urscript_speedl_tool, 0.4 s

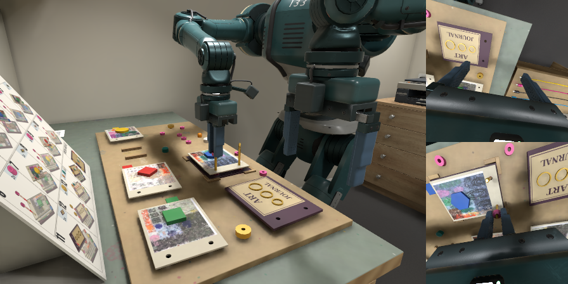R 5 217 577, -1 100 0, 45 0 -89, 17. L 156 151 357, 0 100 0, 45 0 -89, 110. Base. Camera 1097, 0 32 95, 100 1 0

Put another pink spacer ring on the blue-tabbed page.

speedl(in_tool([0.001, 0.000, 0.088, 0.00, 0.00, 0.00]), a=5) # right
rq_move(229) # right
speedl(in_tool([0.000, 0.000, 0.000, 0.00, 0.00, 0.00]), a=5) # left
rq_move(0) # left
set_base([0.000, 0.000, 0.000])
